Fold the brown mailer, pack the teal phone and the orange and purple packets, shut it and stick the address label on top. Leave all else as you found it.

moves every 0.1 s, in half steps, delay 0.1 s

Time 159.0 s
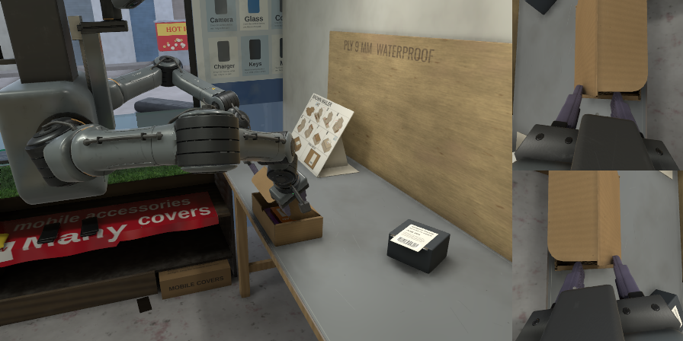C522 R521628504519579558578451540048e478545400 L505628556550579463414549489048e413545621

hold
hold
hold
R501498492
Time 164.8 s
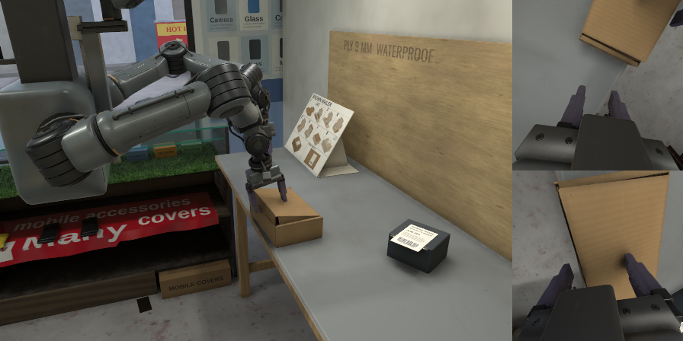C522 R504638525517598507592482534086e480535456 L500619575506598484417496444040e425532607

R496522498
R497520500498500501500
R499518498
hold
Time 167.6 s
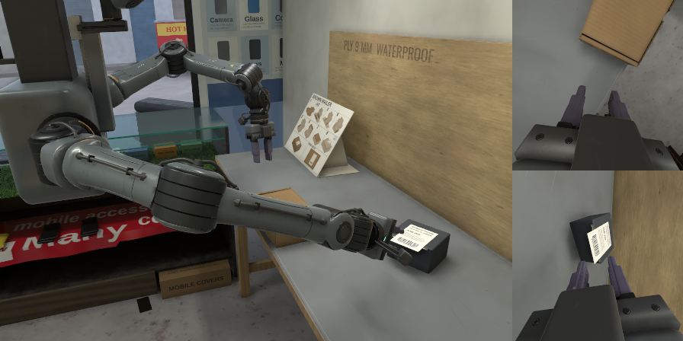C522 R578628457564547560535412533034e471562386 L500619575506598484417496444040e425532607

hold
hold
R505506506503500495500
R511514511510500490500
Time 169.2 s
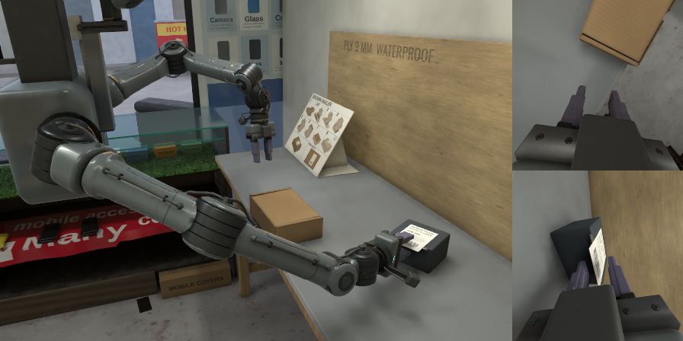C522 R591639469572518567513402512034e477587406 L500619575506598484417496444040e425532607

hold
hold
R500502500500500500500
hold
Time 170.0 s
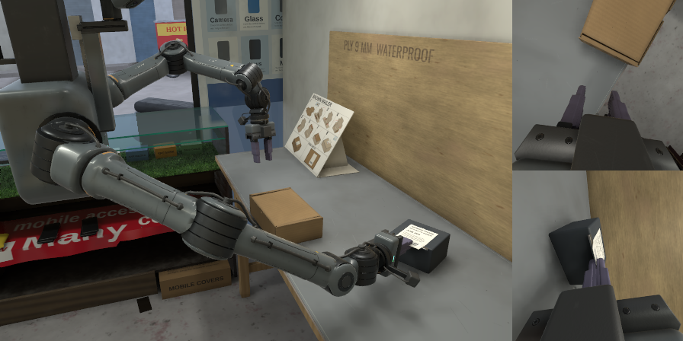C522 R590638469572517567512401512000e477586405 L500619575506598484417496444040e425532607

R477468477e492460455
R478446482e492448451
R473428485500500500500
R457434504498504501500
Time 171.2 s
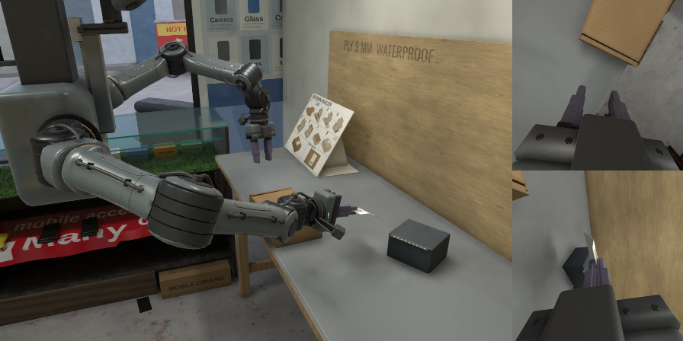C522 R556620485580527554522404515000e470567385 L500619575506598484417496444040e425533607

R422504569496514508500e526502543 L502502499501500502473
R422500569495514507500e529504553 L509504485503504500500
R425500570495512507500e530512560 L519506469506510501500
R424502568496512508500e528522564 L532512447508516501500
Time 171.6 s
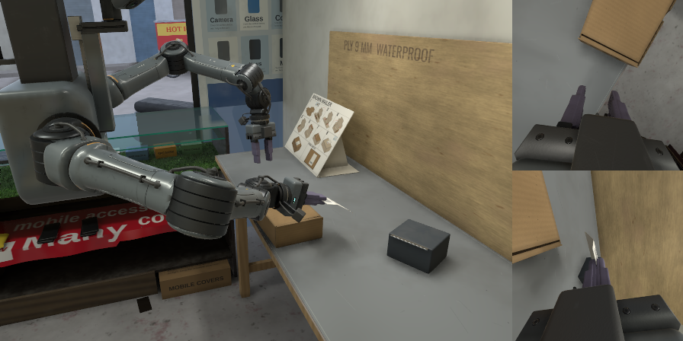C522 R538620500583532545529405515000e475568393 L500619573505599484416496445040e427532605

R424502568495514507500 L543516425511520501500
R425500567495514507500 L548516416512522503500
R428500564497512505500 L548518422512522503500
R444502549498510504500 L537516440511516501500
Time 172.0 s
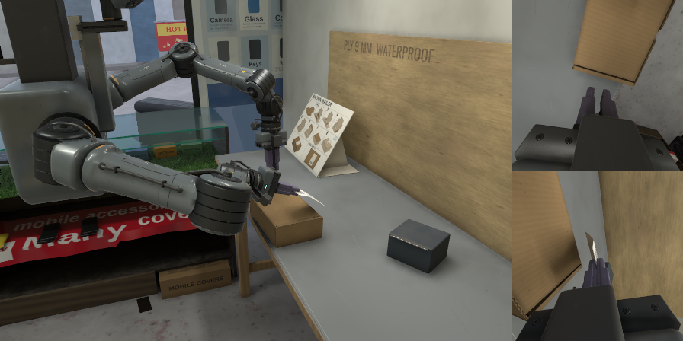C522 R522620515585538536535408515000e480578408 L509622559502600492409498458013e439533588

R462500533498506504500 L523508459507512499500
R481500518 L512504480
hold
hold
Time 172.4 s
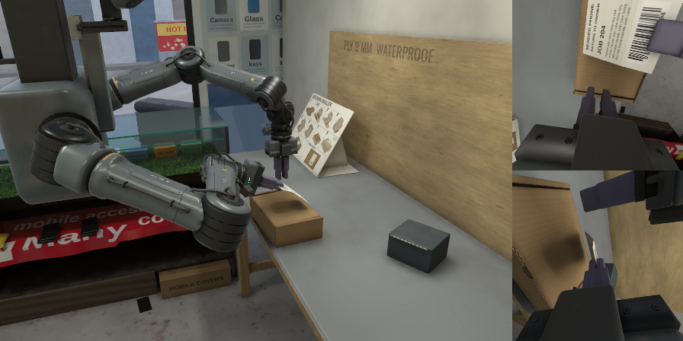C522 R512620523586541531539409514000e479589417 L515625549501600497406500466013e445535574

L500498500
hold
hold
R497514500 L504504489
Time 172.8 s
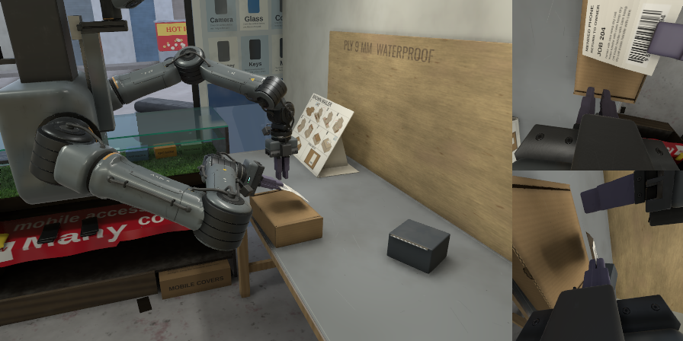C522 R513620523586541531538409514000e479589418 L515625549501600497406500466013e445535574

R494530499 L513508474
R493538498502502499500 L524516453
R489544496 L532522437
R485542494 L534526427
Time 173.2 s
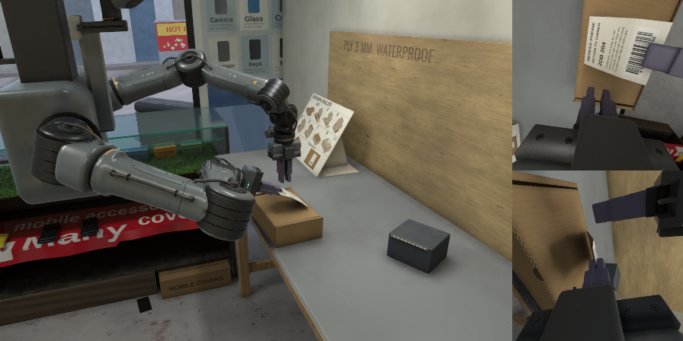C522 R512626523586540531538408514000e482584420 L518627544501600497406500466013e447538568

R484540492 L534528430
R485534494 L526534449
R489526496 L513538472e503534459
R493514501 L505534491e500522484
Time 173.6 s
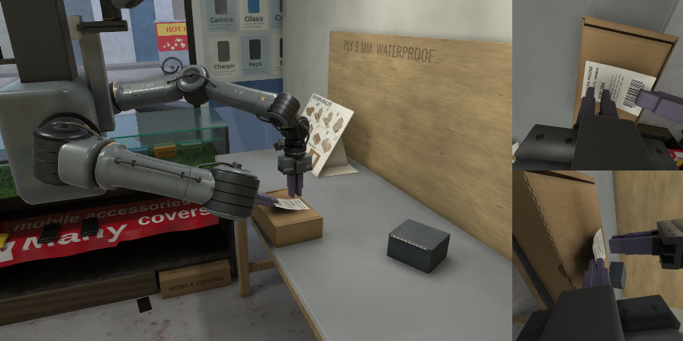C522 R508634522586540531538408513000e484578425 L524633529501600497406499466013e451548548

R497504502 L502526499e500514497
L500520500
L501516502
L500510500
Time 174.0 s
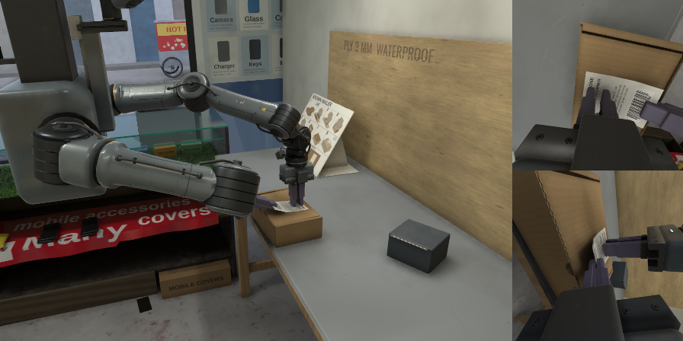C522 R508636522586540530538408513000e484577426 L525639528501600497406500466013e451552546

R500500500501500502514
hold
hold
hold
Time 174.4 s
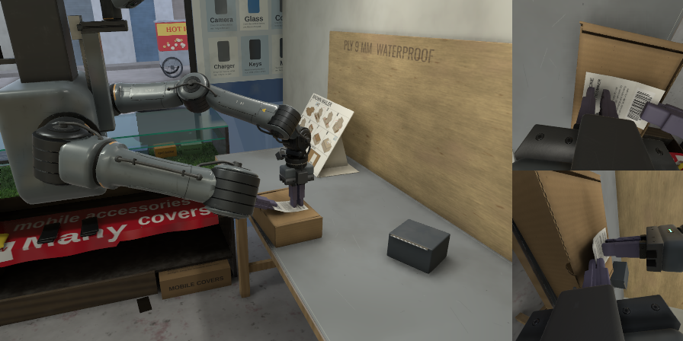C522 R508636522586541530538409513000e484578425 L525639528501600497406500466012e451552546

hold
hold
R496498498
R482494494
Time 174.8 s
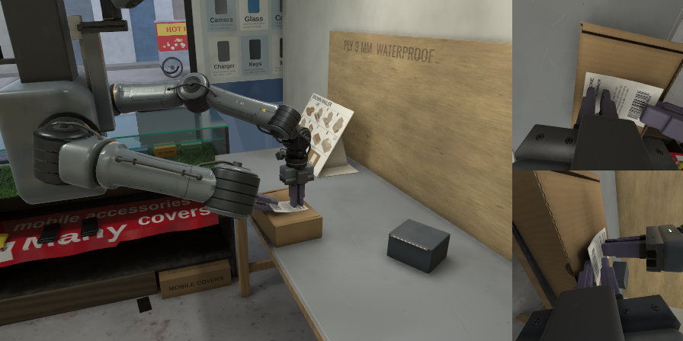C522 R508636522586540530538409513014e484578425 L525639528501600497406500466012e451552546

R470490485
R477486467498500501500
R491482446 L498508501
R510480423498500504500 L498502501
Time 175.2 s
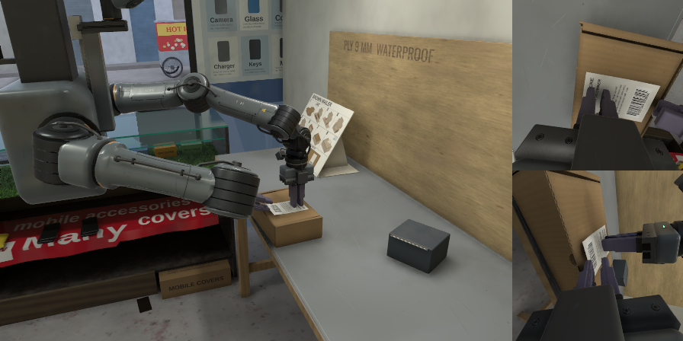C522 R503634518586541531539409513014e484577422 L525639528501600497406500466012e451552546

R528478406498500507500 L496494501
R533480400498500507500 L479486493
R532480406498500504500 L463480486
R524484427498500504500 L454494483
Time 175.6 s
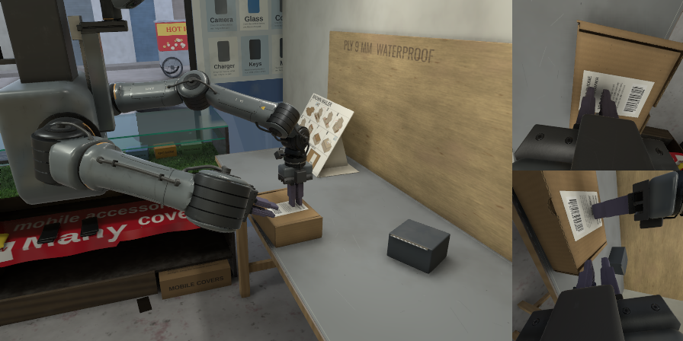C522 R508629499584545530542411515014e479571400 L523638527501600497406500466013e451550549

R517488451 L452514484
R507498474 L469522489
L490518497
L500510500
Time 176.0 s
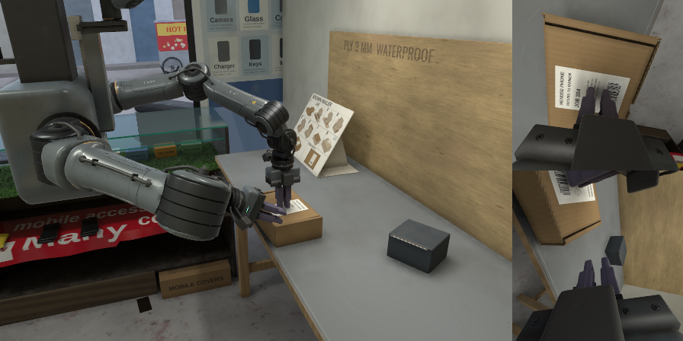C522 R512627487583547530544412515014e472565388 L514640524501600497406500466013e450546559

hold
hold
L500506500
L500500500
L496494498
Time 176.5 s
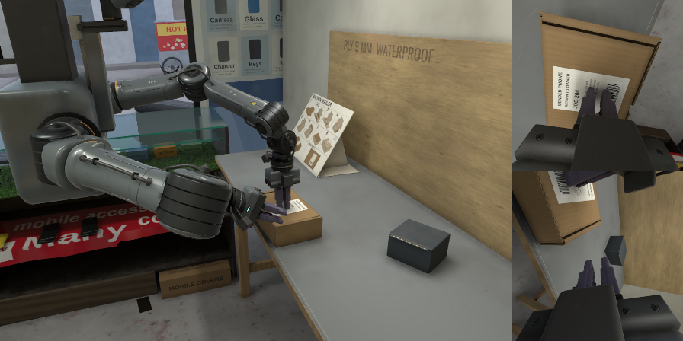C522 R512627487583547530544412515014e472565388 L514640524501600497406500466013e450546559

L488488494
L482488494
L478498495
L479508493
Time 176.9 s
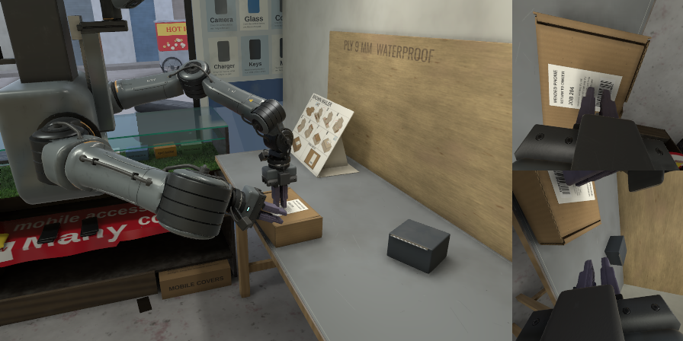C522 R512627487583547530544412515014e472565388 L511638523501600497406500466013e450545561

L486514496
L496516498
L500512500
hold
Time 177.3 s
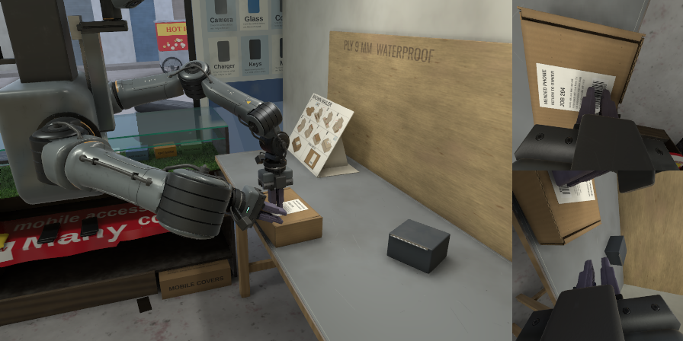C522 R512627487583547530544412515014e472565388 L509640522501600497406500466012e449545563

hold
R500500500500500500540 L500492500
R500500500500500500540 L498474501
R500500500500500500540 L499444508500500500500
R500498500500500500540 L496426521500500500540e485448517
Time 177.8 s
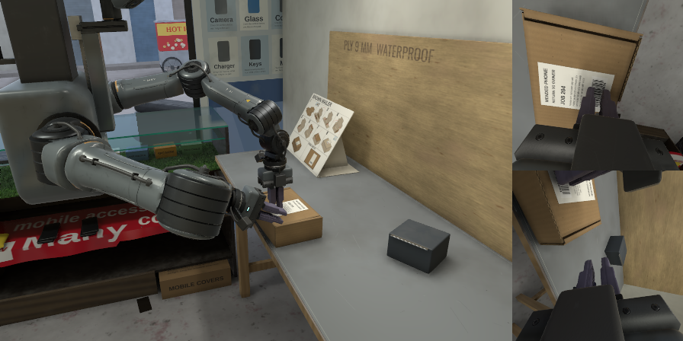C522 R512627487583547530544412515014e472565388 L509638522501600497406500466013e449544564

R500498500500500500540 L489426544501500502540
R500500500500500500527 L481438566503500500540
R498500501 L477444574503500500540
L478448576501500502540
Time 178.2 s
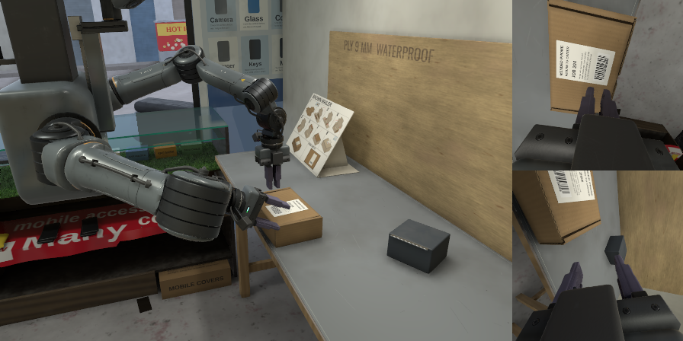C522 R512627487583547530544412515054e472566387 L506622531501600498406500466021e445533571

L479450573501500502535
L479452570e466456537
L484464554502500503500e469456519
L490476533e481472508
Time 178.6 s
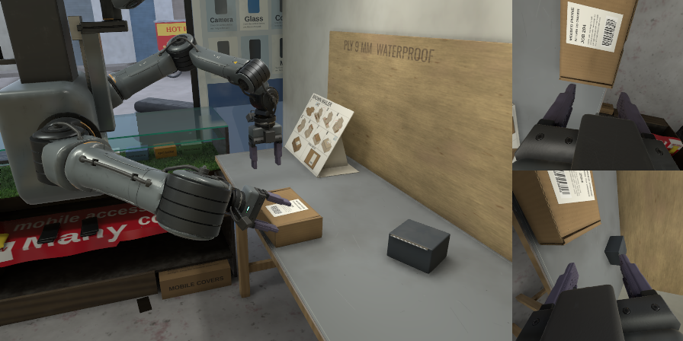C522 R512627487583546530544411515070e472566387 L501611548501600499406500466070e437524583

R502500499 L496490514e491488505
L498498504
hold
hold
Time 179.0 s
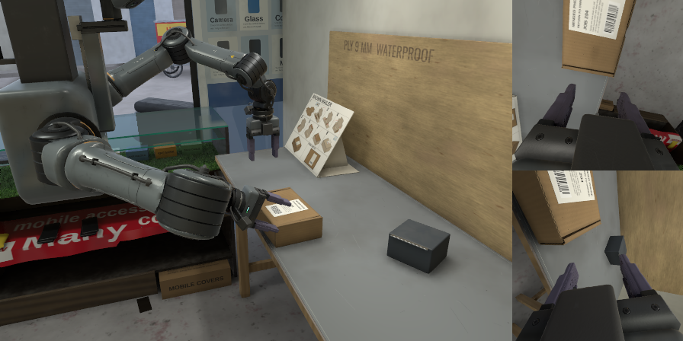C522 R512627487583546530544411515070e472565388 L500608552500600500406500466070e435521584

L500500500
hold
hold
hold
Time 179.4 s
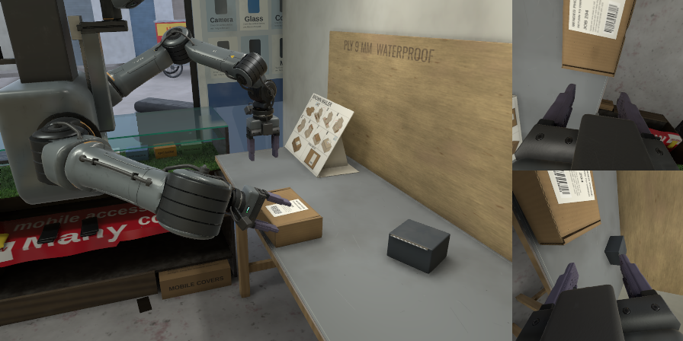C522 R512627487583546530544411515070e472565388 L500608552499600500406500466070e435521584

hold
hold
hold
hold
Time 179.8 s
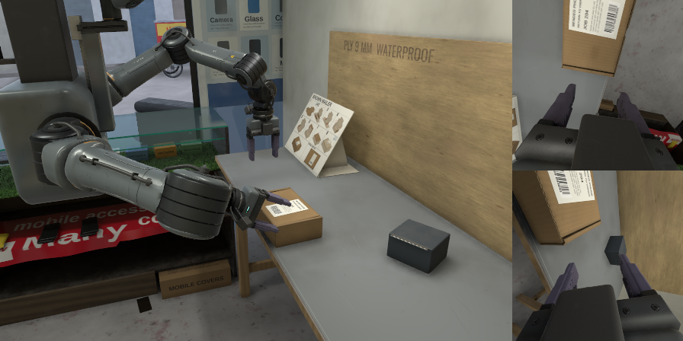C522 R512627487583547530544411515070e472565388 L500608552499600500406500466070e435521584

done
